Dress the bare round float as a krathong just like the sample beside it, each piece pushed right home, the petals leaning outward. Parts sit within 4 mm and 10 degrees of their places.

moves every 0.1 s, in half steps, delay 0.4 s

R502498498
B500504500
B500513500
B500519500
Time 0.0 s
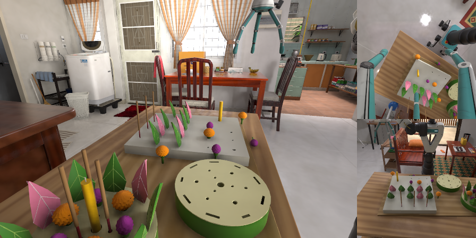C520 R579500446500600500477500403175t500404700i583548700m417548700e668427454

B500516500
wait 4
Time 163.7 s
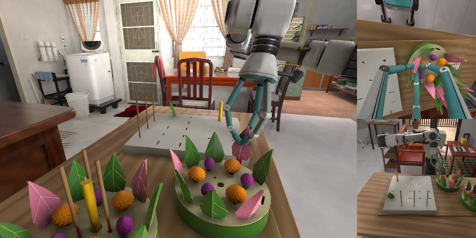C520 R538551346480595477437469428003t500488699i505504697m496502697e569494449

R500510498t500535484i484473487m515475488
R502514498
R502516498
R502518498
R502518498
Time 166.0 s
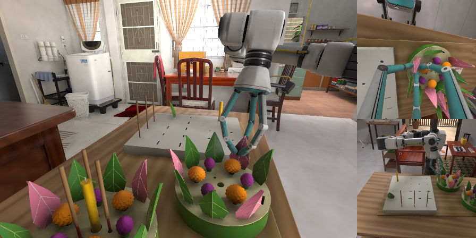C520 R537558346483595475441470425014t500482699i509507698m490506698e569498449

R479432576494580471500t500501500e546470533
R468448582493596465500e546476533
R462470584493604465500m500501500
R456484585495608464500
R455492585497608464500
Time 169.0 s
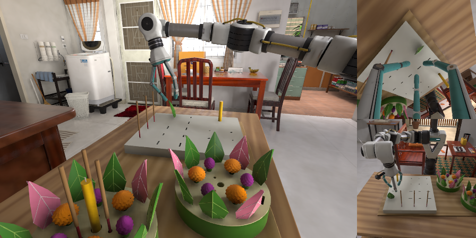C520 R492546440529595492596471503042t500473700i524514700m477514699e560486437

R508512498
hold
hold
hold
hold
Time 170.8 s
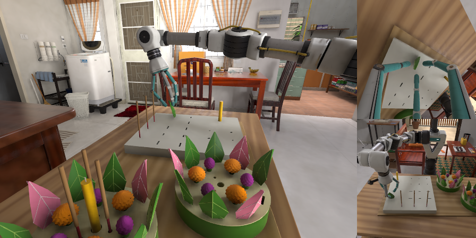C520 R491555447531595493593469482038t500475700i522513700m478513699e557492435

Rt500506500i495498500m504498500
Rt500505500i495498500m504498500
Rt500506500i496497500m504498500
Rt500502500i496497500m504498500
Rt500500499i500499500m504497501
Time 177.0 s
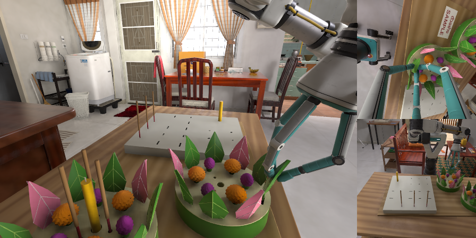C520 R543551316474595514418470548004t500488699i505504698m495503697e551465392

R502516498
R502518498
R502518498
R502518498
R502516498
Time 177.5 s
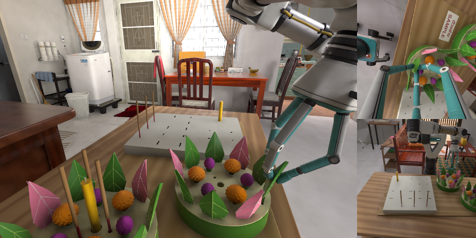C520 R543553317473596508415472544004t500488699i505504698m495503697e550467397

R502512498
Rt499528488i492479493m509482493
hold
Rt499531486i489477490m513480490
Rt499534484i486475488m517478488
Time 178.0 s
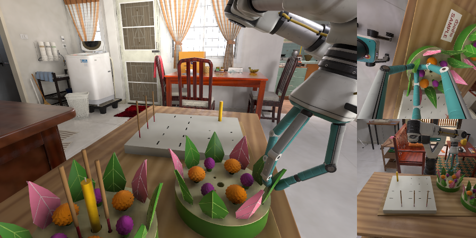C520 R543557317473596508415472544004t500488699i505504698m495503697e549469396

Rt499536483i482472486m520476486
R502500498t500519493i489488494m511488494
R502498498t500499500i500500501m499500500
Ri501500500
R502496498t500498500i502500500m498500500
Rt500499500i503500500m498500500
R502496498t500498500i503501500m497501500
R502496498t500492500i512505501m490505501
R502494498t500489500i513506501m488507501
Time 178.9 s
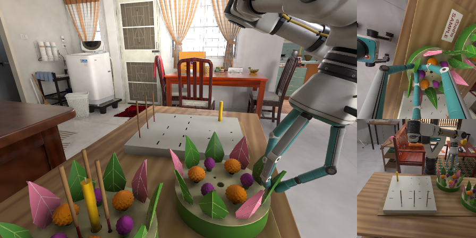C520 R543557317473596508415472544007t500486699i505506698m494504698e549469396

R504482499500502500500t500493500m490506501
R508466500
R515442513498512498500m498501501
R520420539494524499500i501500500e532460557
R520416576487544499500
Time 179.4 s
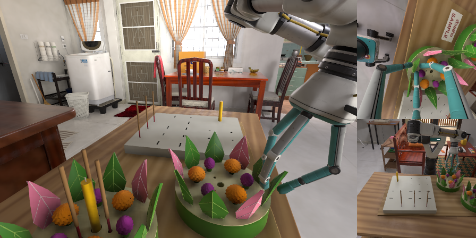C520 R543557317473596508415472544026t500478699i516510699m485509698e549469396

R516428613481564498500
R507452640479580496500
R501470653478590494500e576516668
R498484658478594494500e588528665
R497488660480594494500e603530658
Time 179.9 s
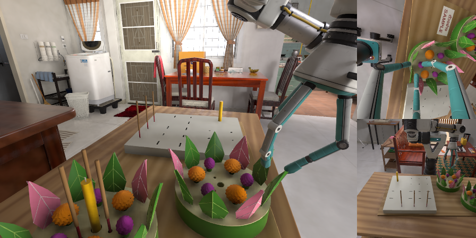C520 R546546322474596508420474555035t500476699i521512699m479512700e554463403

R497492660482594493500e611538648
R497492660482594493500e621544638
R497492660484594493500e624548623
R497490660486594493500
R494490659488594492500
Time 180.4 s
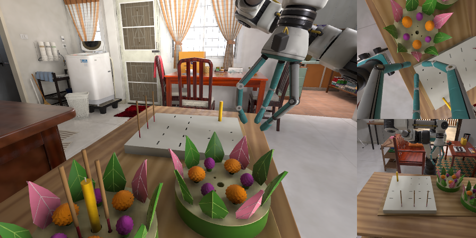C520 R546539353482598505466489593035t500476699i521512699m479512700e570465436

R494490659490596492500
R495492660492596491500e612548564
R497492660492596491500e605544552
R496504658494592491500e595542541
R497522652496588491500
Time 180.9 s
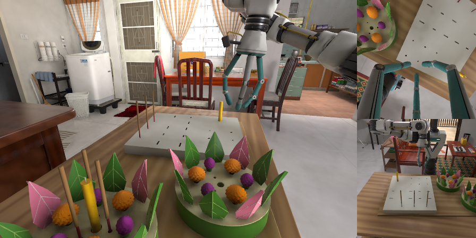C520 R545538386490599503531501595035t500476699i521512699m479512700e594475461

R499544631498572490500
R498562597499552494500
R501566561501532496500
R500556531
R501540512502508500500
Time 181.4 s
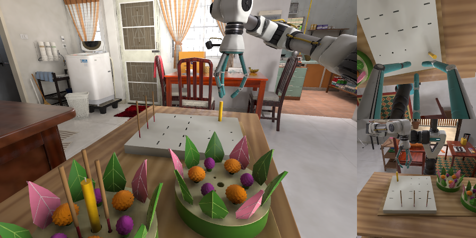C520 R544538418497600500583502556035t500476699i521512699m479512700e614484472

R500526502
R502514498
hold
hold
R502498498
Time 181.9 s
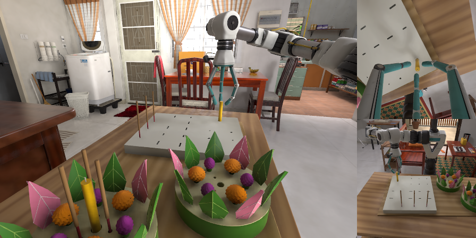C520 R544550432501600500594499533035t500476699i521512699m479512700e620491475

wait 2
R504510497t500505500i496498500m505497500
R505522497
R506530499i496498500m505497500
R506526499t500504500i496498500m505497500
R504516497t500504500i496498500m505497500
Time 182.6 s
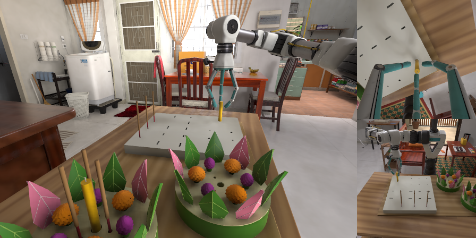C520 R544552432501600500595499533035t500476699i521512699m479512700e621491475

Rt500504500i496498500m505497500
Rt500504500i496498500m505497500
Rt500504500i496498500m505497500
Rt500504500i496498500m505497500
R502496498t500501500i496497500m501500500
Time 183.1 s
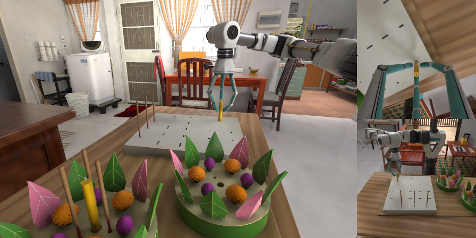C520 R545557432501600500594499533020t500483699i515509699m487507700e621493475

R502482498t500504499i494496498m507496497
R502468498t500510496i488493494m513492493
R502454498t500512495i486491493m516491492
R501444496i487492494m514492494e502484498
R499428488e493476495
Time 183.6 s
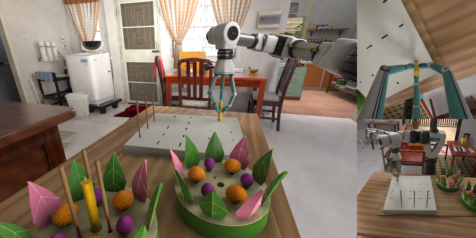C520 R545557432501600500594499533011t500487700i511507700m492505700e621493476

R495412475i486491494e481462490
R489404439m514492494
R480406404
R475426370
R471448351e402442453
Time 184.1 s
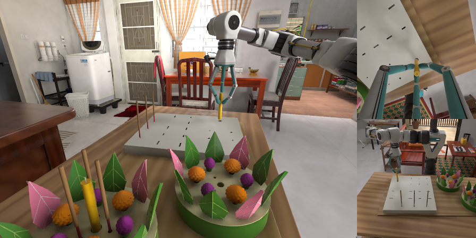C520 R545547432500600500595500533008t500488698i510506699m493504699e621491475

R469466341e396442442
R468476337e394446434
R468480337e395450426
R467482335e397452417
R467482335e401452408
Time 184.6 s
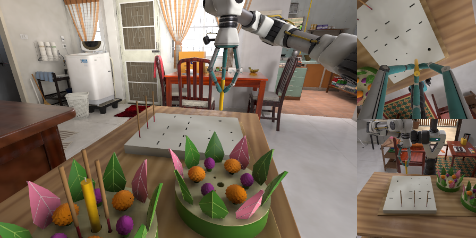C520 R540532410500600500594499533008t500488698i510506699m493504699e607479468

R467482335
R467482335498500502500
R470484337
R468490337
R470500339e425480375
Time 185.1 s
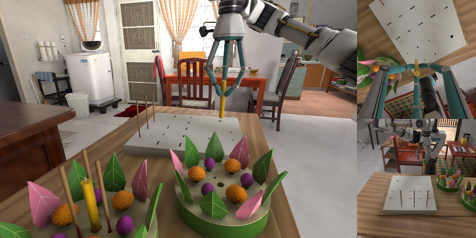C520 R533528377501600501595499533008t500488698i510506699m493504699e584467452

R470528347e431496384
R473556363e437510393
R481582400t500512496i483489493m516491493
R489590439t500514495i481488491m518490491
R496578470t500515495i480487491m519489491
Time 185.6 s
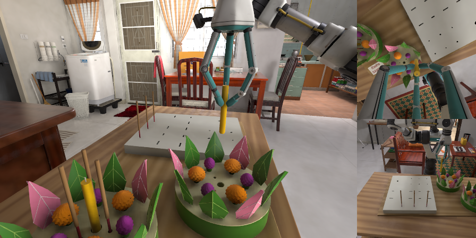C520 R526527345501600501594499533008t500488698i510506699m493504699e566460427

R501556487
R503536495
R504522497
hold
hold
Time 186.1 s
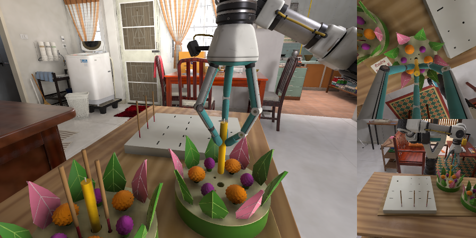C520 R523542328500600500594500533008t500489698i510506699m494504699e556464411

hold
hold
R503504495504500501500
R505510493506500501500
R504512491506500501500
R503512493
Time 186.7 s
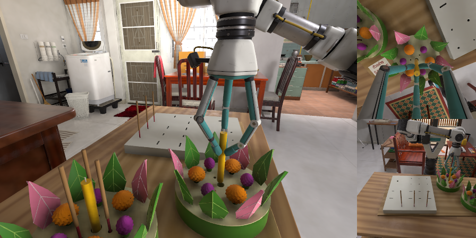C520 R523546328500600500594500533007t500489698i510506699m494504699e555466411

R501512496
R502512498
hold
hold
hold
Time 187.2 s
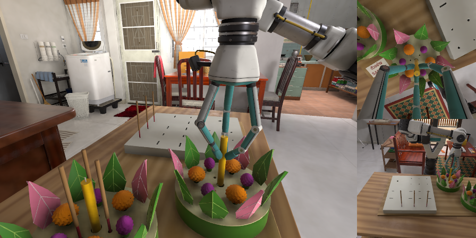C520 R523548328500600503595499533007t500489698i510506699m494504699e554466409

hold
R502508498
R502516498
R502524498
R502526498
R502524498
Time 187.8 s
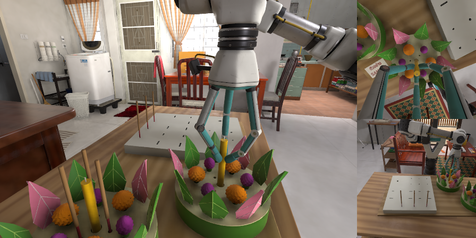C520 R523550328500600503594499533007t500489698i510506699m494504699e553467409

R502520498
Ri480486490m519490492
hold
hold
Rt500507498i490493496m509495497
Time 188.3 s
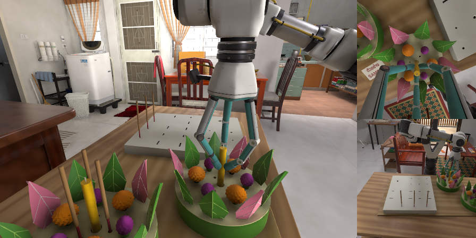C520 R523555328500600503595499533007t500489698i510506699m494504699e552469409

R502500500t500501500i500500501m500499500
Rt500499500i501501500m499500500
Rt500498500i501501500m499501500
R502498498t500498500i501500500m498501500
Rt500497500i502501500m498502500
R502494498t500494500i506503500m492505500
R502490498i505502500m492505500
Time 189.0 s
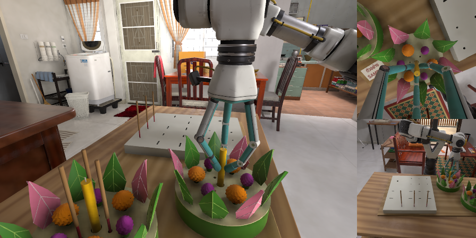C520 R523555328500600503595500533010t500488699i512507700m492504699e552470409

R502472498
R500450498
R491418506500504500500
R478396521500506500500t500499501e525460513
R453390549500508500500
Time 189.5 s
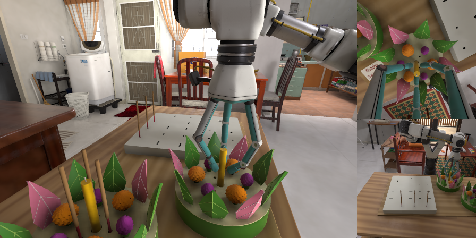C520 R523555328500600503595499533024t500481699i517510699m485508699e552469409

R432402576500510500500
R412428598500510500500
R401452611498512500500
R396468616498512500500
R394478618500512500500
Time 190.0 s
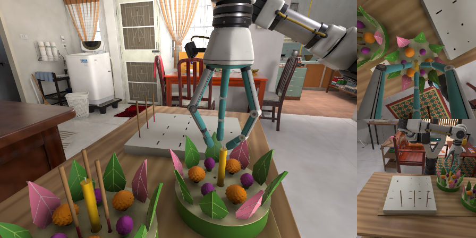C520 R520540331499600503595500530027t500479700i517510699m483510699e556463411

R392482619500512502500
R392484621500512502500
R392486621500512502500
R394492620500512502500
R396508618500512502500
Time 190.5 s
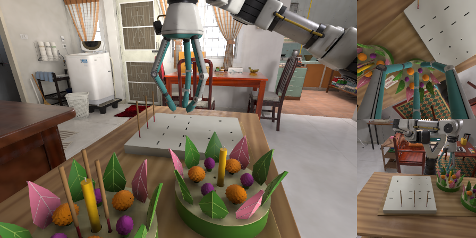C520 R500529352500600501597500523027t500479700i517510699m483510699e559465419

R401530611500512502500
R419570593500510502500
R441602568500510502500
R465616540e481560508
R483608518500506502500
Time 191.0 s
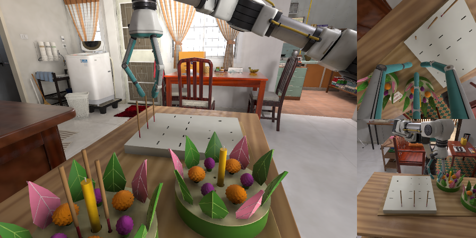C520 R478527377500600500599500514027t500479700i517510699m483510699e556470418

R495582503
R502558498
R502536498
R504522497
hold
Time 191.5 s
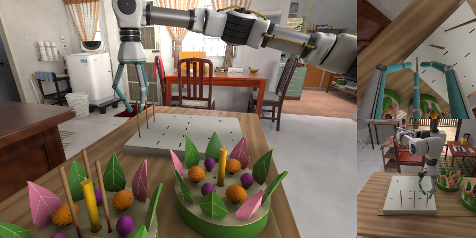C520 R465546391500600500600500508027t500479700i517510699m483510699e551481418

hold
hold
hold
hold
R502510500
